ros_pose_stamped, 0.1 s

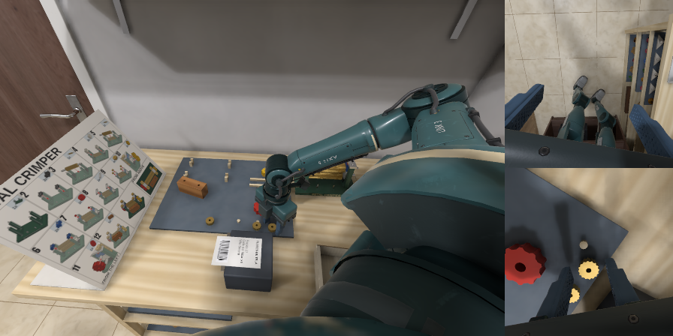R 340 -359 33, 0 1 -100, -100 5 0, 42. L 360 329 298, 0 0 -100, 49 -87 0, 110. Base. Head -42 41. Camera 92 -57 587, 56 -51 -66, -67 -74 0
right_pose: {position: {x: 0.3402, y: -0.3594, z: 0.0332}, orientation: {x: -0.688, y: 0.726, z: 0.001, w: 0.004}}
right_gripper: {position: 0.0419}
left_pose: {position: {x: 0.3598, y: 0.3289, z: 0.2984}, orientation: {x: 0.968, y: 0.252, z: 0.002, w: 0.000}}
left_gripper: {position: 0.1100}
base: {forward: 0.0000, left: 0.0000, turn_left: 0.000}
head: {pan: -0.733, tilt: 0.715}

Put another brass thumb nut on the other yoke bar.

right_pose: {position: {x: 0.3405, y: -0.3590, z: 0.0245}, orientation: {x: -0.684, y: 0.729, z: 0.001, w: 0.004}}
left_pose: {position: {x: 0.3598, y: 0.3290, z: 0.2984}, orientation: {x: 0.968, y: 0.252, z: 0.002, w: 0.000}}
base: {forward: 0.0001, left: 0.0001, turn_left: 0.000}
